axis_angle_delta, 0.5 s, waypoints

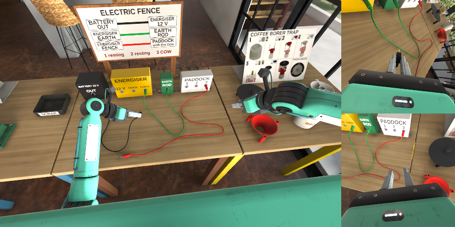R 513 -336 203, 59 20 -78, 34 -94 1, 29. L 592 101 87, 24 -73 -64, -65 -61 45, 14. Base. Camera 128 -10 691, 60 -7 -80, -11 -99 0

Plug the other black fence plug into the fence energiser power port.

right position: 0.0 0.0 0.0
left position: 8.6 8.5 -0.9; rotation: -0.23 0.35 0.91 33.0; gripper: 0.0
base: 0.0 0.0 0.0
